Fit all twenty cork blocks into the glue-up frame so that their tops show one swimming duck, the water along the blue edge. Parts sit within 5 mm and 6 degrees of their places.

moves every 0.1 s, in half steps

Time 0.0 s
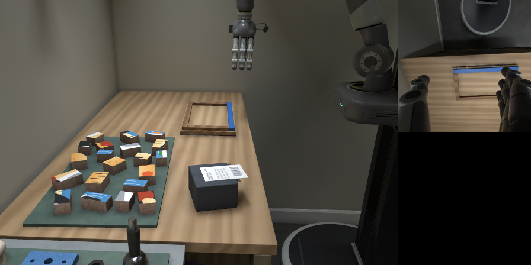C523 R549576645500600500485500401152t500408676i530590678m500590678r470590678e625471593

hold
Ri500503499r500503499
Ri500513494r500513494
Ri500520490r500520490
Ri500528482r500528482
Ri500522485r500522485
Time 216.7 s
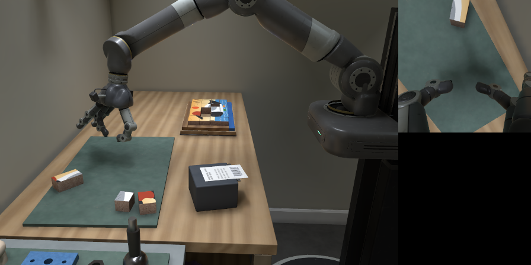C523 R431614514485598486420496559045t500464658i530624657m500533660r470624657e533509514

R439508395496512504500
R441510395496512504500
R440510399496512506500
R446508409496512506500
R455508424498510504500
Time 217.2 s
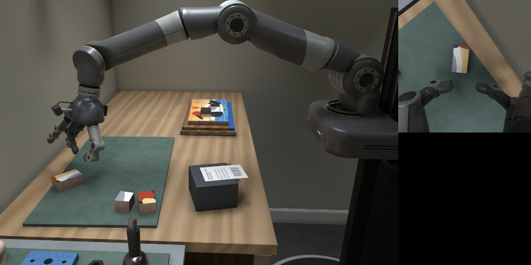C523 R416616488481597485427496568045t500464658i530624657m500533660r470624657e524526500

R467506442498506504500
R476504459498504504500
R485502475
R491502488498502502500
hold
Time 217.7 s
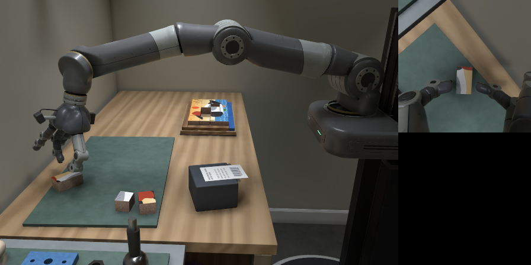C523 R409618476479597485430496571045t500464658i530624657m500533660r470624657e521537495

hold
R500498500
hold
R500502500
R500514500
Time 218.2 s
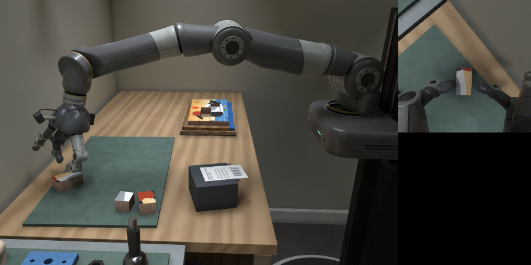C523 R409618475478596484430496572045t500464658i530624657m500533660r470624657e521537495

R500526502502502500500
R500532502
R500530500
R500524500
R500514500
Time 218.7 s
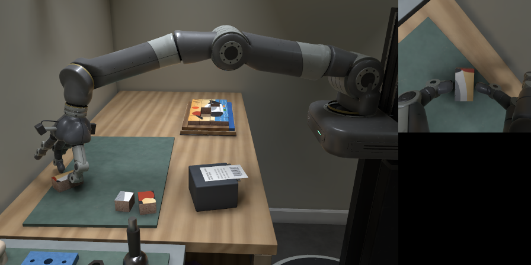C523 R409626475478597485431495572045t500464658i530624657m500533660r470624657e520540495

R500506500
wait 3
R500498500
hold
R500498502
hold
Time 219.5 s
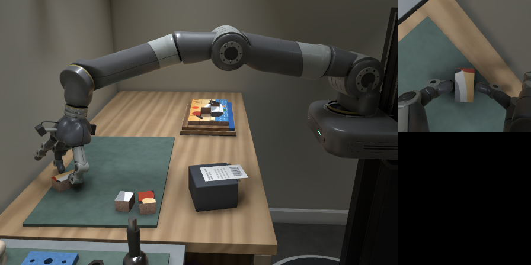C523 R409626476478597485431495572045t500464658i530624657m500533660r470624657e520540495

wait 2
Rt500503500m500495500
R500498500
Rm500495500
Rt500506500m500495500
R500500500m500495500
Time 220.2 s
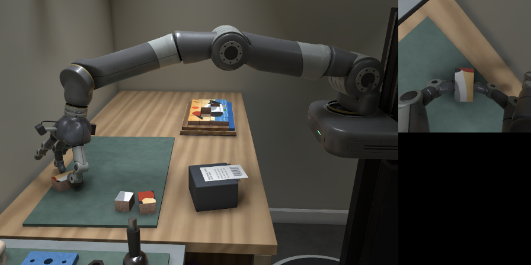C523 R409626476478597485431495572037t500468658i530624657m500527660r470624657e520540495

Rt500505500m500495500
Rt500499500m500499500
Rt500500499i500498502m500497498r500498502
Ri500496503r500496503
Rt500502499m500497499
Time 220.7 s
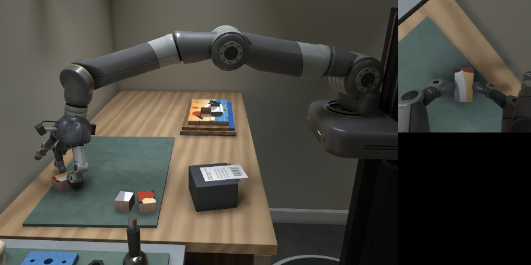C523 R409626476478597486431495572033t500469658i530623659m500525660r470623659e520540495

Rt500502499i500497503r500497503
Ri500496504r500496504
Ri500495504r500495504
R500498500i500498501r500498501
R500496500
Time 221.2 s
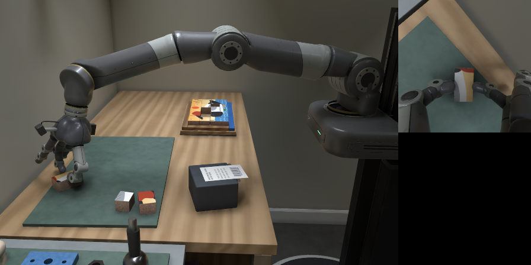C523 R409626476478597485431495572033t500469658i530616665m500525660r470616665e520540495

R500486500
R500474500
R504460504
R508448510500498500500
R517446525500496500500
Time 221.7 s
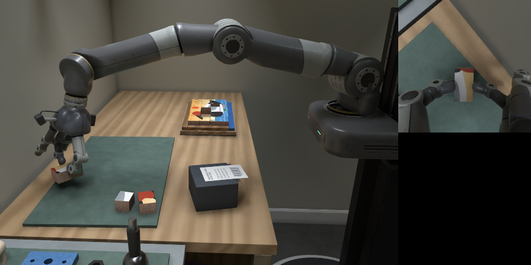C523 R409617476478596485431495572033t500469658i530613667m500525660r470613667e522535496

R532462545500492500500
R547480566502490500500
R560490583502488500500
R568494593502486500500
R572494597502486500500
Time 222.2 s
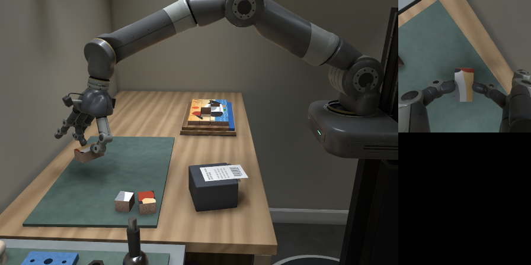C523 R423612495478596485424493564033t500469658i530613667m500525660r470613667e531512505

R574496599502486500500
R574496599502484500500
R572496599500484500500
R570496599500486500500
R572498601502486500500
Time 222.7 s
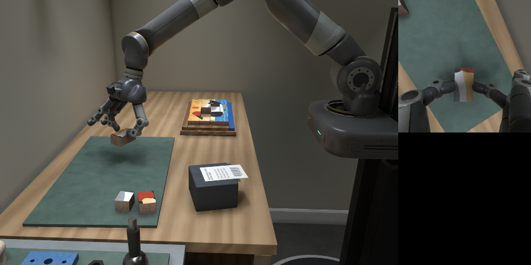C523 R443611523478596483416491553033t500469658i530613667m500525660r470613667e543496521

R572498599502484500500
R572498599502484500500
R572500599500486500500
R570500599500486500500
R570500599500486502500
